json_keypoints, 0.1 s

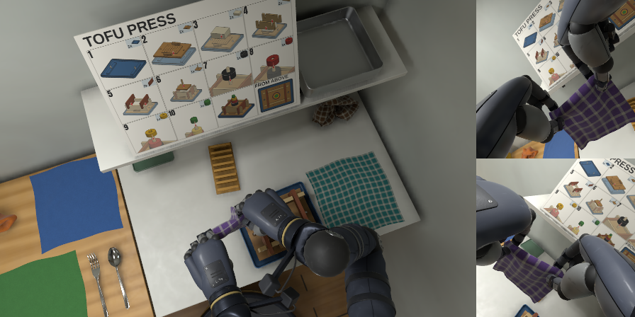R 443 -129 412, 13 24 -96, 94 29 20, 0, tips 15 40 123, 16 56 124, 7 44 65, -10 42 58, -22 41 52. L 427 -45 412, 45 8 -89, -89 -2 -45, 0, tips 14 -39 123, 16 -54 124, 7 -45 62, -10 -43 56, -22 -42 51. Base. Camera 352 -73 1180, 27 -11 -96, -36 -93 1
{"right": {"points": [427.0, -158.5, 527.3, 433.8, -132.2, 410.0, 452.5, -126.4, 414.0], "thumb": [15.4, 40.5, 122.9], "index": [16.2, 56.0, 124.4], "middle": [6.7, 43.9, 65.4], "ring": [-10.1, 42.5, 57.6], "little": [-21.6, 41.0, 52.4]}, "left": {"points": [372.4, -54.1, 518.8, 417.7, -44.8, 407.6, 435.5, -44.4, 416.7], "thumb": [14.3, -38.9, 122.9], "index": [16.4, -54.3, 124.1], "middle": [6.9, -45.3, 62.4], "ring": [-10.5, -42.6, 55.9], "little": [-21.9, -42.0, 50.8]}, "base": [0.0, 0.0, 0.000]}

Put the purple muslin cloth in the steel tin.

{"right": {"points": [426.6, -160.4, 527.3, 433.4, -133.9, 410.0, 452.1, -128.2, 414.1], "thumb": [15.4, 42.4, 123.0], "index": [16.3, 53.5, 123.5], "middle": [6.7, 44.0, 65.9], "ring": [-10.2, 42.6, 57.5], "little": [-21.1, 40.9, 52.3]}, "left": {"points": [371.6, -55.9, 519.0, 417.0, -46.4, 407.9, 434.8, -46.0, 417.0], "thumb": [16.2, -46.9, 120.3], "index": [17.6, -45.8, 120.8], "middle": [6.8, -44.5, 62.9], "ring": [-10.7, -42.8, 55.7], "little": [-21.4, -42.0, 50.7]}, "base": [0.0, 0.0, -0.061]}
